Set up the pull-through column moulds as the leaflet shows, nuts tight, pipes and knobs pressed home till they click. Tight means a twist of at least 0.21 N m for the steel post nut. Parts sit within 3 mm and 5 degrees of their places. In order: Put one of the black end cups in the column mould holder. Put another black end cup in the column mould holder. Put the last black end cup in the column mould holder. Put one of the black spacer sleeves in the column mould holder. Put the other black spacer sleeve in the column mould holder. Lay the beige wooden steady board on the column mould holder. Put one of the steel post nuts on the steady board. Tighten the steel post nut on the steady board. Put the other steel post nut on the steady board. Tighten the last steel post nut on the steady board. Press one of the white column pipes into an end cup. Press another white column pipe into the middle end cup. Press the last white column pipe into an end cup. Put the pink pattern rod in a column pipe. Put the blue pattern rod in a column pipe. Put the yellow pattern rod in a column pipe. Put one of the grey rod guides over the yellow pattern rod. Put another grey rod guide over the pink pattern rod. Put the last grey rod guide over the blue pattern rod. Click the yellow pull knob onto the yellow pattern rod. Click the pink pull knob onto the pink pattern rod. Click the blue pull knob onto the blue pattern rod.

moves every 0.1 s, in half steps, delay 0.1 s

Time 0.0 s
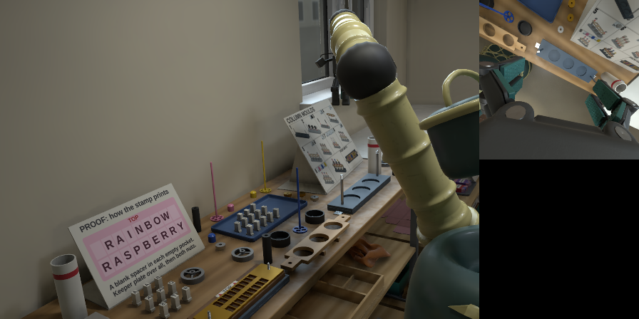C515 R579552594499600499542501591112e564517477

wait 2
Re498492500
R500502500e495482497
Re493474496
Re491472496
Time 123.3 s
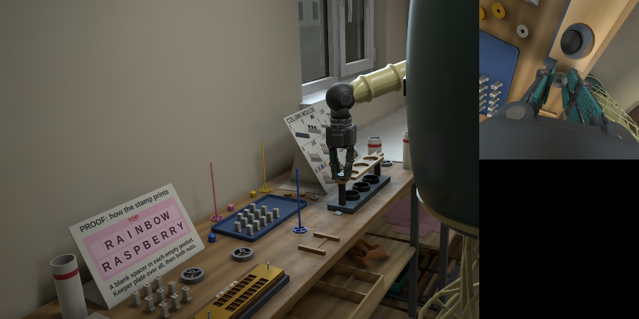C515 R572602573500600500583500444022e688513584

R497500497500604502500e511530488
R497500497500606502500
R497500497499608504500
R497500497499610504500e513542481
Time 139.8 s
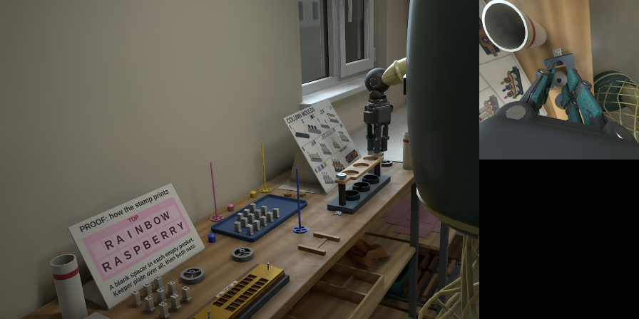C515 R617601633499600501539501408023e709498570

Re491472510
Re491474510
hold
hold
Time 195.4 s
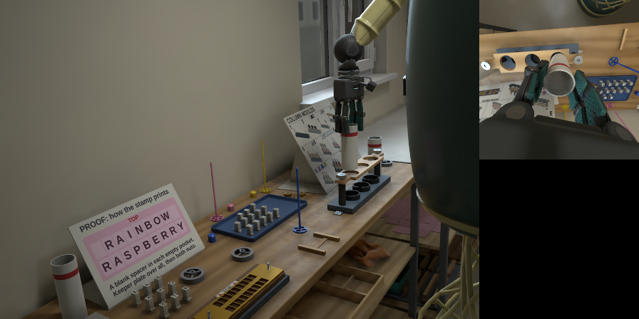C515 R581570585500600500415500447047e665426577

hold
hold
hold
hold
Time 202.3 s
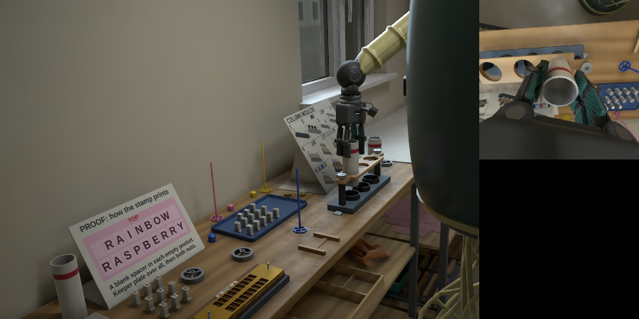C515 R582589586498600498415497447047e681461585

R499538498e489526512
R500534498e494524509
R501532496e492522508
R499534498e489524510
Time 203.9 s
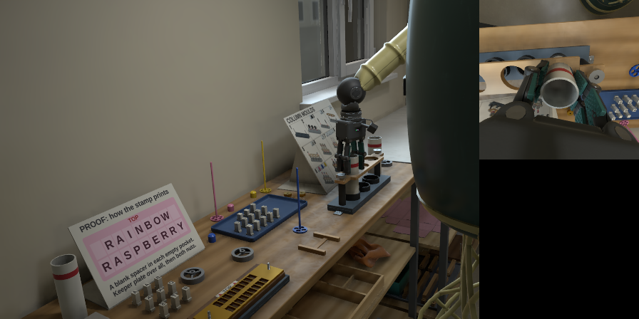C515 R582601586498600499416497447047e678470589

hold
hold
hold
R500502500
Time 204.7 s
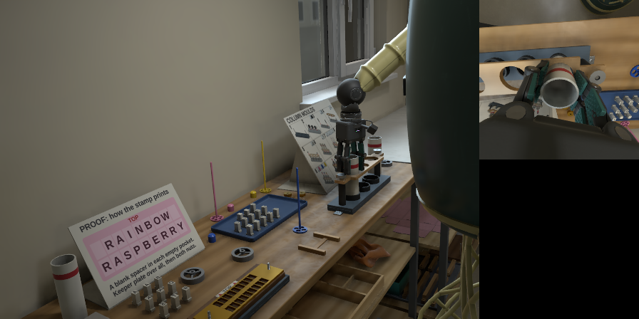C515 R582602586498600499415497447047e678470589

hold
hold
R500496500
R500472500
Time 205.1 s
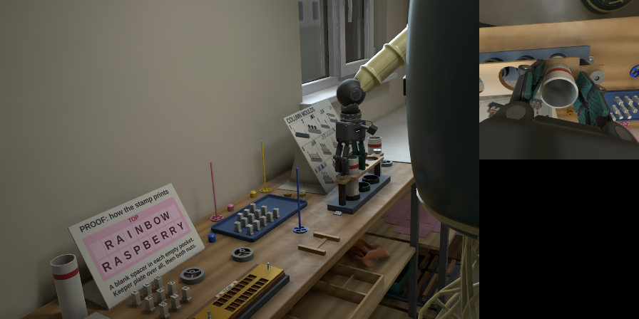C515 R582602586498600499415497447059e678471589

R499444498e512460486
R492430492500496498500e512458486
R478432480500492498500e506476491
R450448463500482500500e494516507
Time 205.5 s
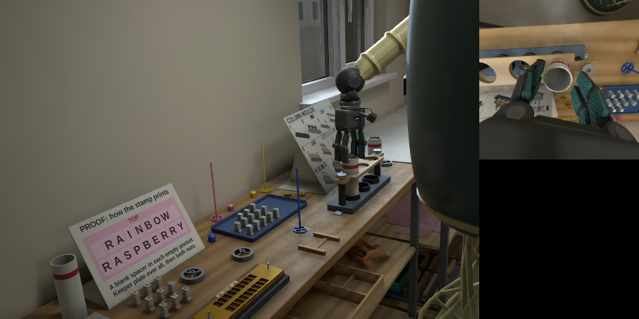C515 R581591585498600499417498445059e680464587

R424466444500472500500e480560524
R411476436500466500500e467594533
R408480433500464500500e458612535
R409480436500464500500
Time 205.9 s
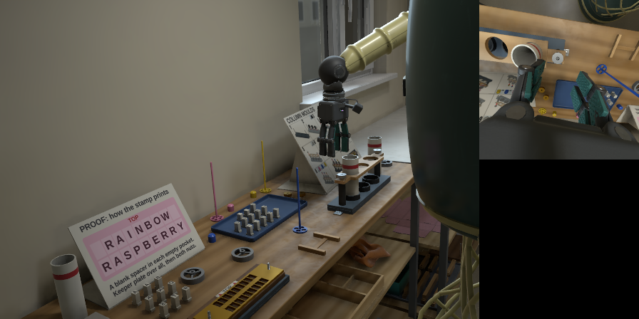C515 R565583573498600499430498429059e676475591

R409480434500466500500
R408478431500466502500
R407482429500464500503
R408490431502464500500
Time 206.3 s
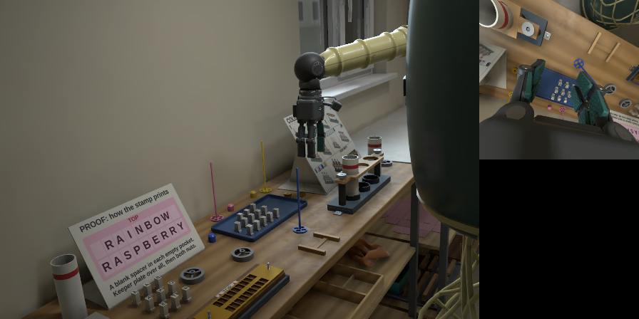C515 R546578560498600498451497413059e663503597

R409498434502466500500e389626499
R409502434500466500500e383620489
R408504431500466500500e376602483
R407504429502464500500e375582481
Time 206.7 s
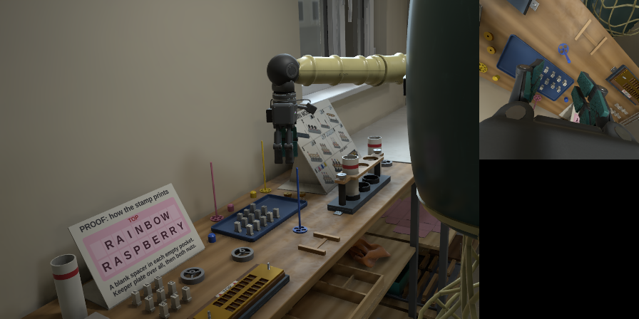C515 R526578546499600498476497403062e639530597

R408504431502464500500e376568477
R408504431500464500500e379556473
R408504431500464502503e382544470
R409504434501466502500e386508479
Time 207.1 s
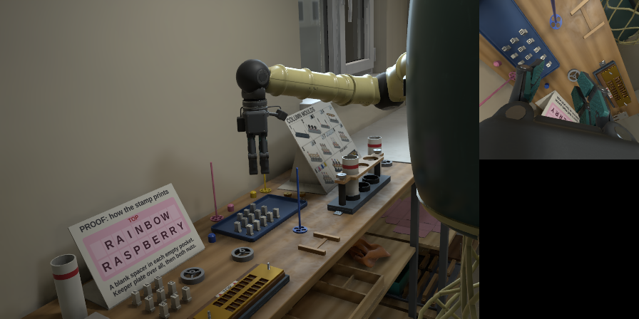C515 R506579531499600497503497400063e612546592

R413504435501466502500e389470490
R411502434500466502500e388446494
R411502434500466500500e389462482
R409502434500464500500e391488464
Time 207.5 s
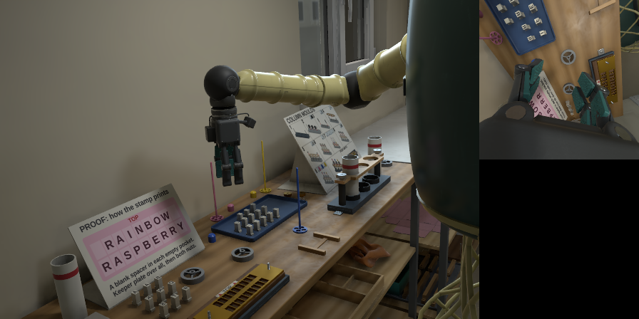C515 R487580517499600498528498404065e587542588

R409504434500464502500e398504454
R409504434500466502500e403504451
R409504434500466502500e406500447
R408504433501464502503e406496441
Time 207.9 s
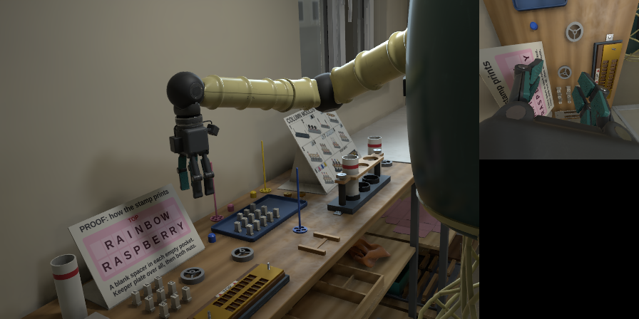C515 R470581505500600498550498413065e563541579

R409506434501464502500e412494441
R409504434500464502500e415492437
R409504434500464502500e418490434
R409504434501466502500e419484430
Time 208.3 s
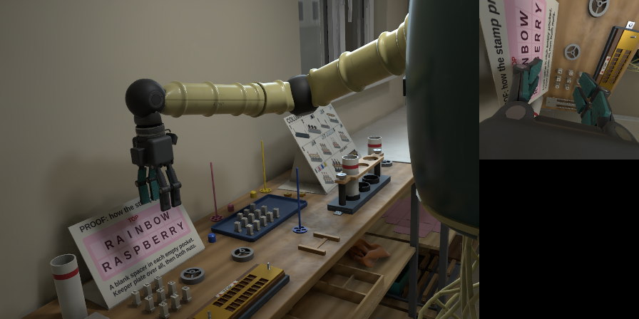C515 R447582488500600498574498433068e543540565

R409506434501466502500e424484427
R408504433500464502500e425482421
R409504434500464502500e428480418
R409504436501464502500e431476414
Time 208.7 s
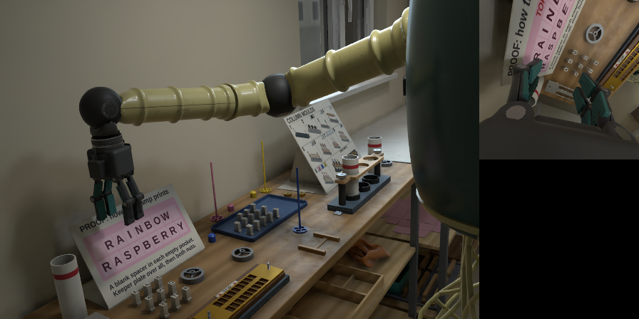C515 R428583474501600499589499455068e525536549

R409506436501464502500e434476409
R413510437500466502500e441478407
R420518443500470502500e451482409
R442526461501478504500e468494432
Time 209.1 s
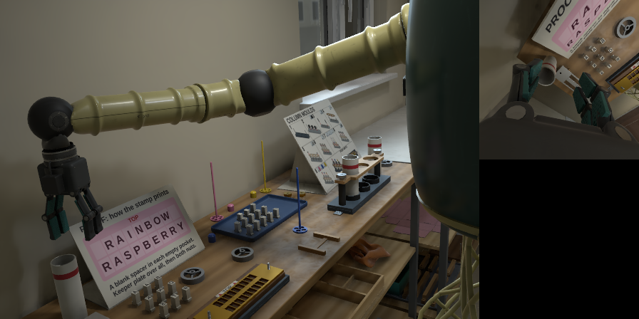C515 R409585460502600499598498480068e510531528

R472534481501488504500
R490526498
R499512504
hold
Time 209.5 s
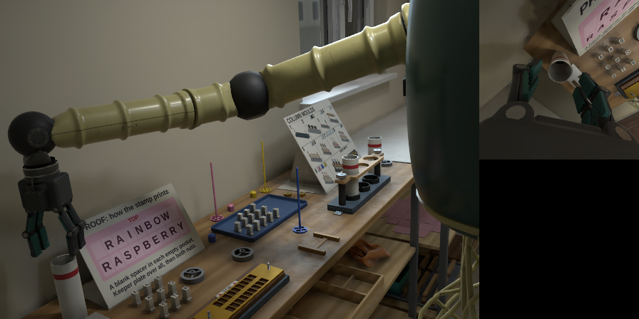C515 R402590456500600500599500488068e506530518

hold
hold
hold
hold
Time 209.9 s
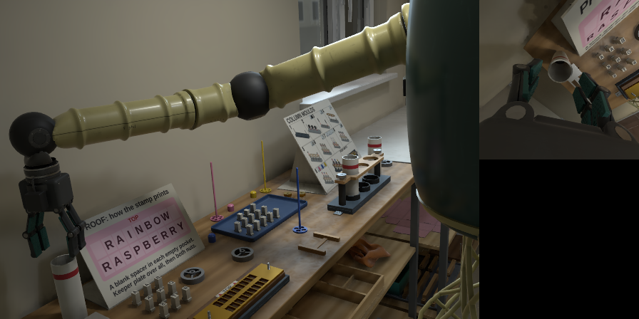C515 R403590456500600500599500487068e506531518

hold
R500500500
R500500502
hold
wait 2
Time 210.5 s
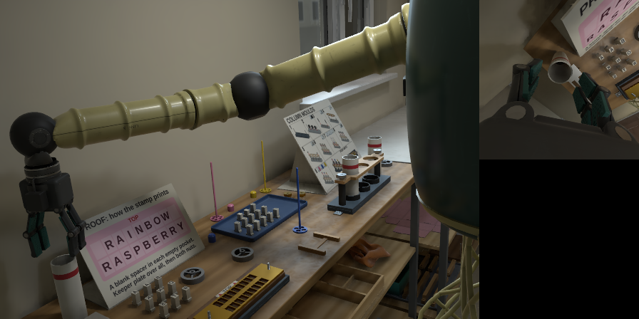C515 R402590456500600499599500487068e506531518

Re499490504
Re493462511
Re488436515
R500498500e486428513
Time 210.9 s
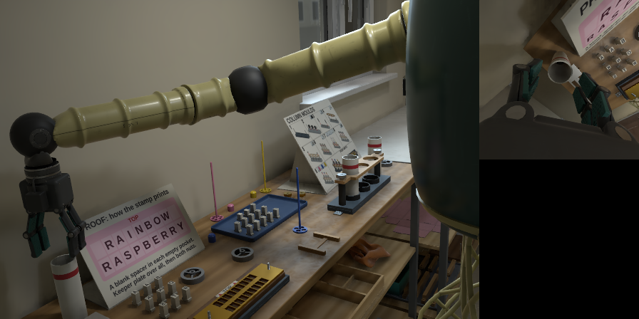C515 R402590456499600500599500487068e505527519

Re486428507
Re487426503
Re486426497
R500496500e486426490
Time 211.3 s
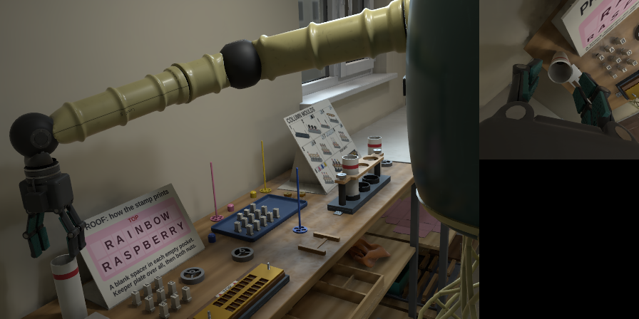C515 R403591456500600500599500487068e502512521

Re490428489
Re490428483
Re491430479
hold
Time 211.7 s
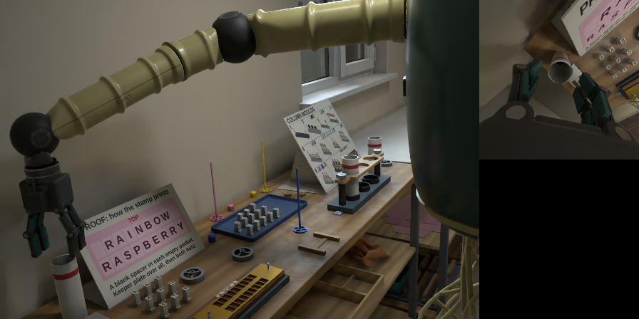C515 R403590456500600500599500487068e500496518

hold
hold
Re485396445
R500498498e480354408
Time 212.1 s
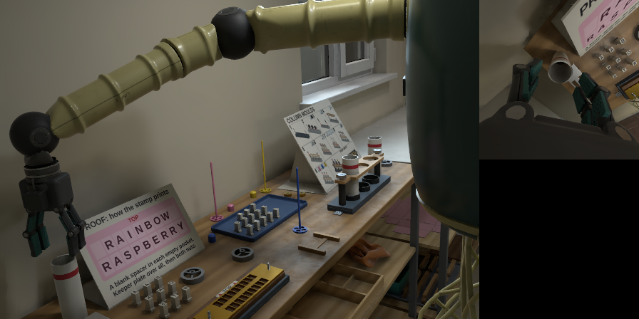C515 R403591456500600499599500487068e499494517

Re486380410
R500500500500500500500e495440439
Re496454450
Re497460446
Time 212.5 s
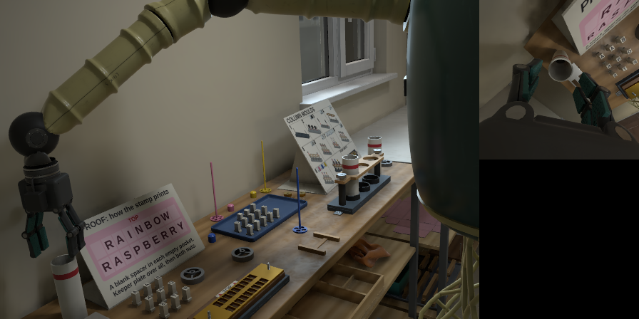C515 R402590456500600499599500487068e496471501

Re498464444
R501496494e500466444
hold
hold
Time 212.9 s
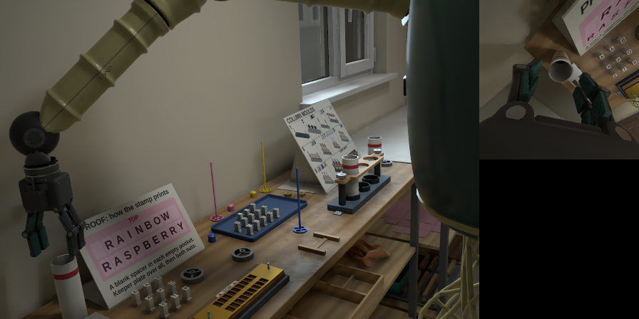C515 R403590456500600499599500487068e496463490

R499498504
hold
hold
R501524502e496524516
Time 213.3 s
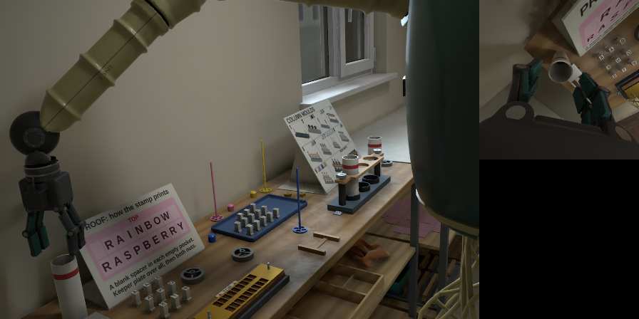C515 R403590456500600499599500487068e496463489

R501548511500498498493e494552532
R501560511e494562532
R501552504e494556523
R502528499e497532514
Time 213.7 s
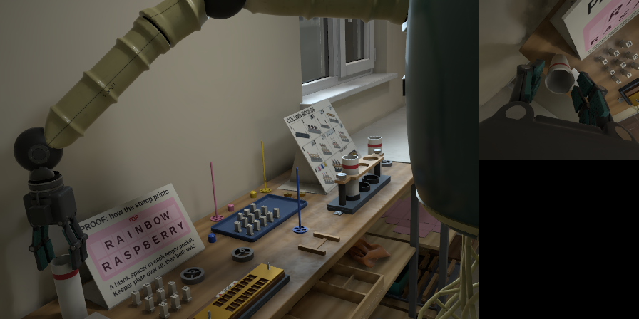C515 R403600458501600499599499488061e495471493

hold
R500498500
R500502500500500500476
hold
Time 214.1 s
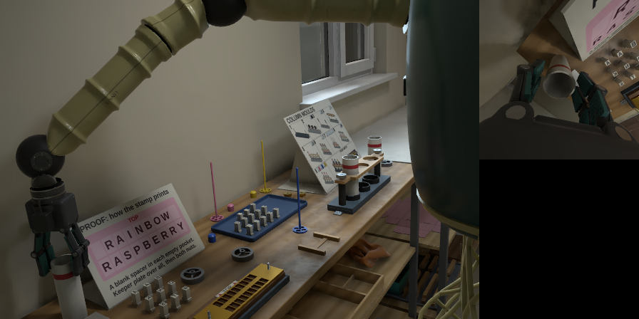C515 R403602457501600500599499488061e494475495

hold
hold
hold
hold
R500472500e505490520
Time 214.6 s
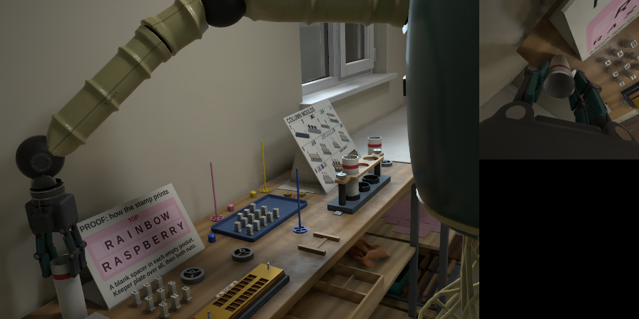C515 R403602457501600500599499488048e494476495

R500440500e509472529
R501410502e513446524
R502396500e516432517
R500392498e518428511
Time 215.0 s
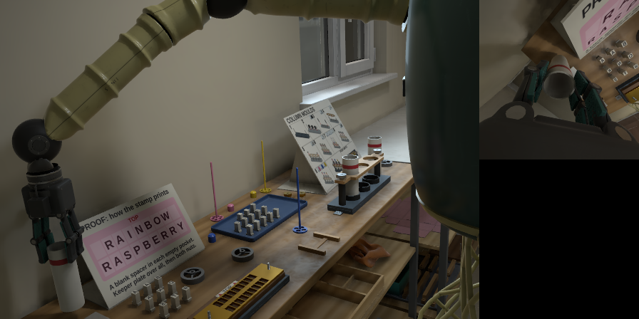C515 R403591458500600500599500488049e496469499

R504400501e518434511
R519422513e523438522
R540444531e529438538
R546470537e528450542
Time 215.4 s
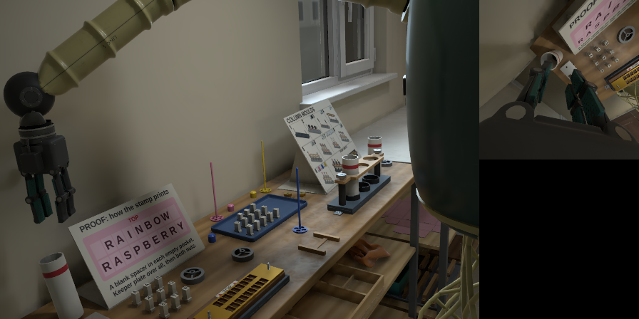C515 R404570458500600500599500488037e500454502

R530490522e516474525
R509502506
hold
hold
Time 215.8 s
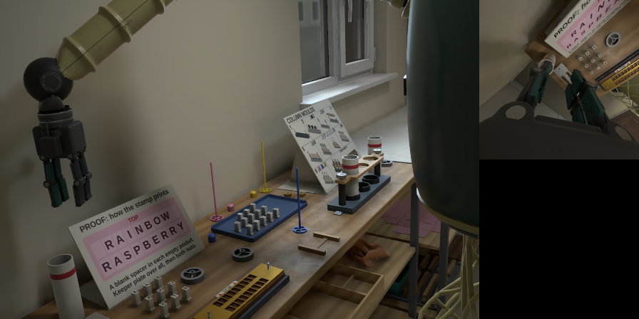C515 R411567463500600499599500488037e504447508

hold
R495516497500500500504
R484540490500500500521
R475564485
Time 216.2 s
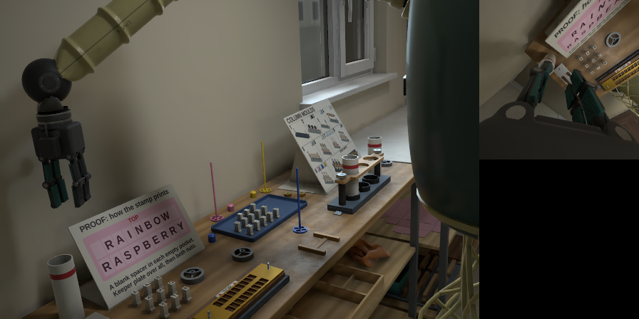C515 R410568463501600499599499488037e504449507

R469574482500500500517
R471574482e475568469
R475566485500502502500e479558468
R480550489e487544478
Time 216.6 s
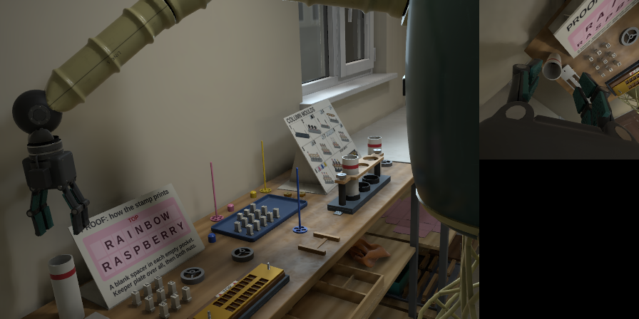C515 R404583460502600499599498488068e498463502

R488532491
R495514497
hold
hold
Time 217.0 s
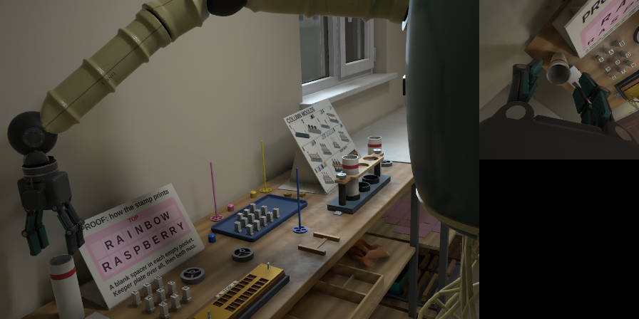C515 R401590458501600499599499487068e496470499

hold
hold
R501524496
R501548494500498500493
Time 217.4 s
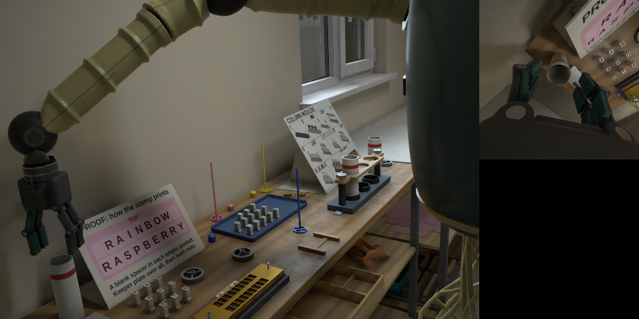C515 R401590458501600499599499487068e496470499

R501558494
R499548498
R500528500
hold
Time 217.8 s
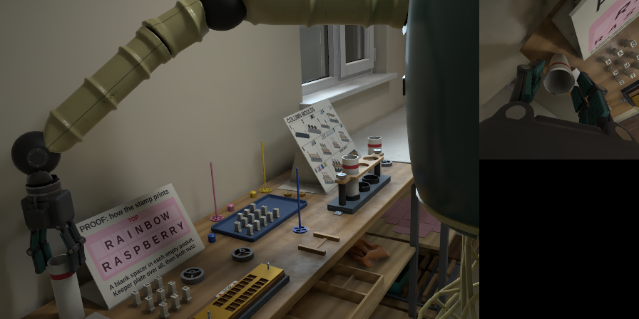C515 R401601457501600499599499488061e495478497

hold
R500498498500500502476
hold
hold
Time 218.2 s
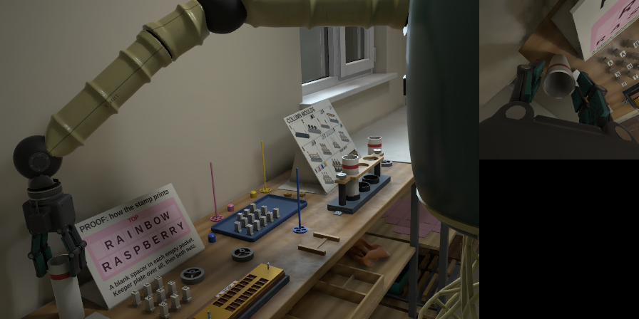C515 R401602457500600499599500488056e494479498

R502500500
hold
hold
hold
R500472500
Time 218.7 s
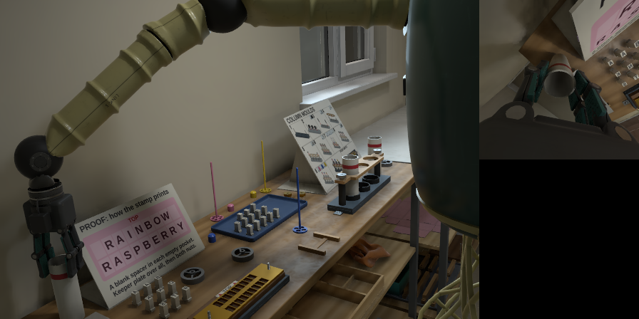C515 R402602457500600499599500488047e495479498

R500440500e506452501
R500410500
R502396499
R500392500
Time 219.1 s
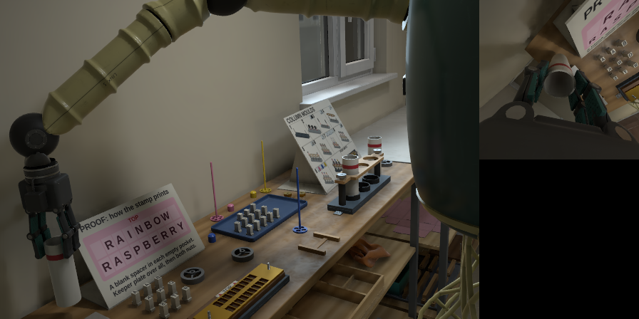C515 R402588457499600499599500488047e496470499

R503400503e516434508
R519420515
R542444531
R564468549
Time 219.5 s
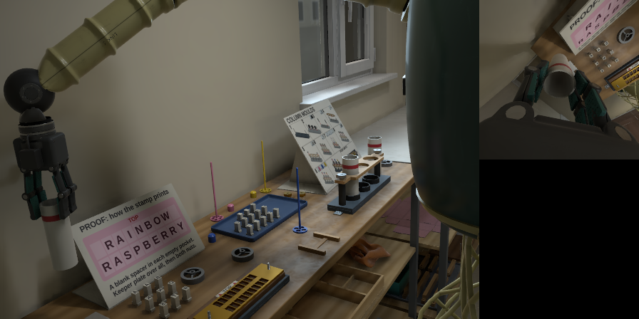C515 R404569459500600499599500488047e500455502

R581486564e543438565
R588494568e546440563
R589494566e548446564
R589494566e550450562
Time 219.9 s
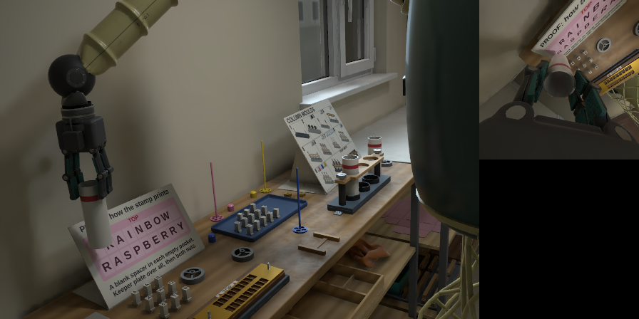C515 R421566472499600499599501488047e509441515

R588496568e551456560
R588496568e553458559
R588496568e554460555
R588496568e557462554
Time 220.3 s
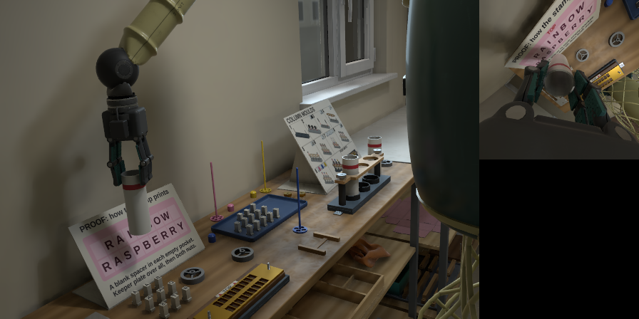C515 R440565487499600499599501488047e521430528

R588494568
R588496568
R590496568e562468549
R589496566
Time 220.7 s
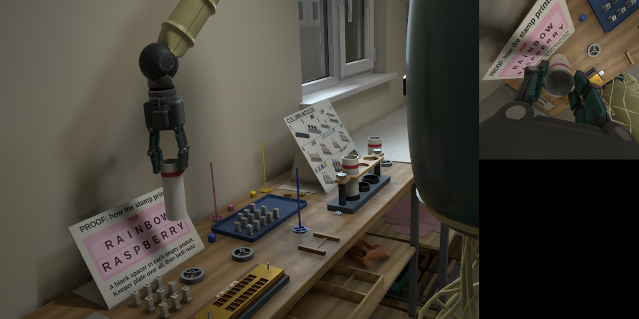C515 R460564501499600499599501488047e534422540

R587494565
R589496566e569476546
R588494568e570476540
R588494568
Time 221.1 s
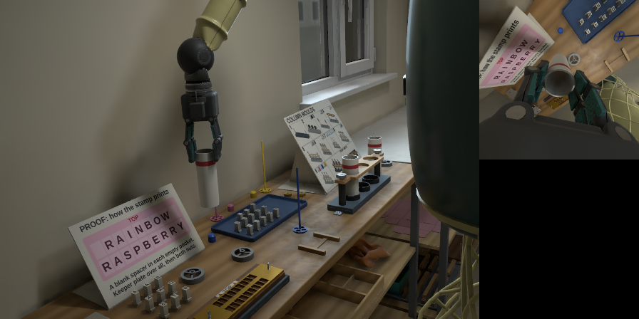C515 R479563516499600499599500488047e549416551

R587494565
R589496566e578484540
R588496568e581486537
R588496568e585490538
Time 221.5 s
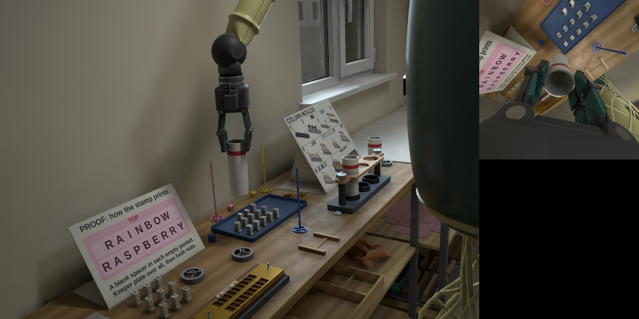C515 R498562530499600499599501488047e566412560

R588494568e590492537
R588494568
R586496567
R588496568
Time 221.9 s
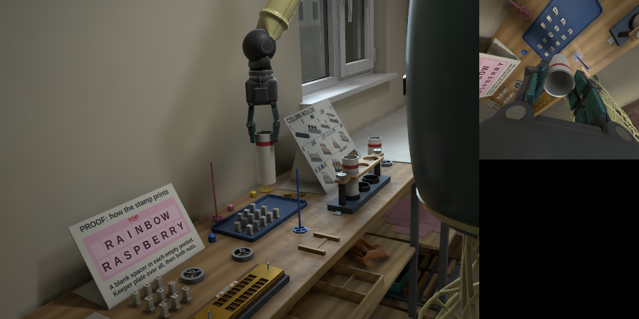C515 R514561543499600498599501488047e587410569

R588494568e600500521
R588494568
R586494567
R588494568503500497500
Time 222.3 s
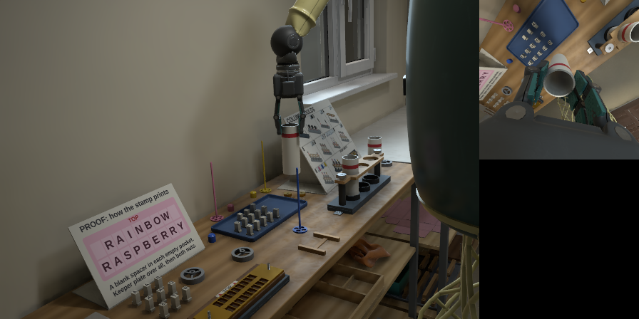C515 R536560559499600498599501488047e610411575

R588494568e599502500
R588494568e591496492
R588494568e557470471
R588494568e521446452
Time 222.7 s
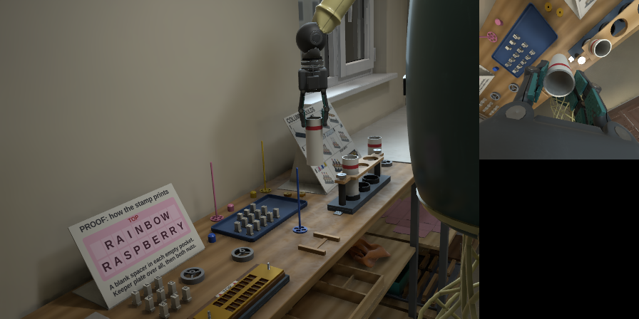C515 R555559573499600498599501488047e634413577

R588494568e501440447
R588494570e499450454
R588494570e493458461
R590498570500500498500e484464467
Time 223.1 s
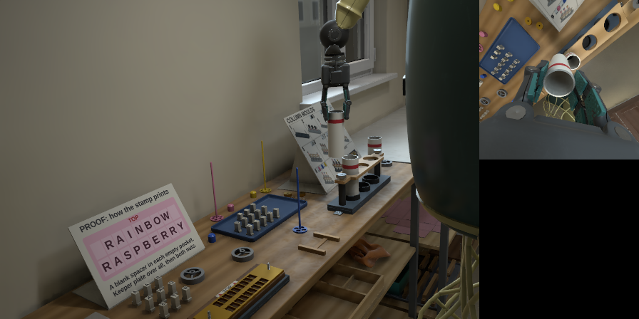C515 R571559586499600499599501488047e638402567

R586500569e484474475
R579510561e492492492
R568522550e494508509
R542538531e472516522
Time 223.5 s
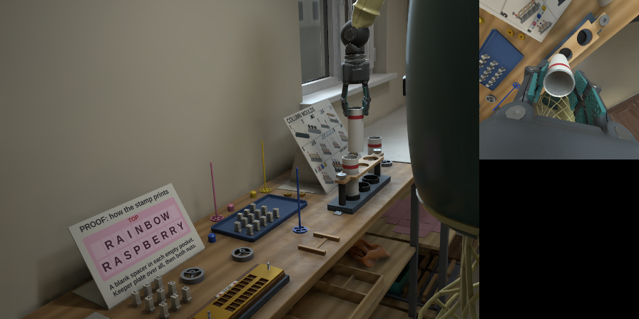C515 R592561601499600499599500488047e638398563

R515550512e460524529
R500548502
R497534497
R501518496
